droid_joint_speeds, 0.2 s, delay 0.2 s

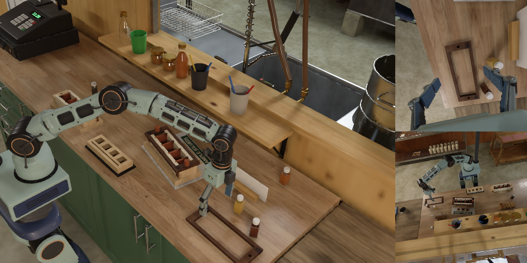R joints 44 55 -24 54 20 75 24, 406 -529 1041, -2 1 -100, 100 5 -1, 119. Torso joints 432. Base. Camera -349 -1158 2103, 57 55 -61, 72 -69 4

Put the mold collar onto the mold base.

[0.07, 0.27, 0.04, -0.15, 0.03, -0.14, 0.01, 0.14, 0.000, 0.000, 0.000, 0.00]
